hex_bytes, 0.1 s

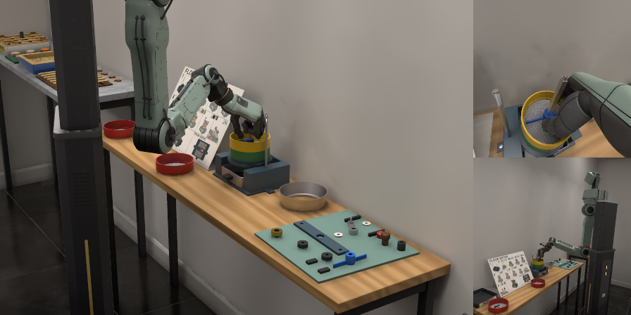R 39 802 2388, 5 94 33, 99 -1 -14, 21, tips 20 29 149, 20 84 150, 8 53 85, -13 48 79. Base. Camera 966, 0 35 94, 100 0 0

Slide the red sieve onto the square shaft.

81F803780800800800D0F800800800800800800800800800800800800800800800
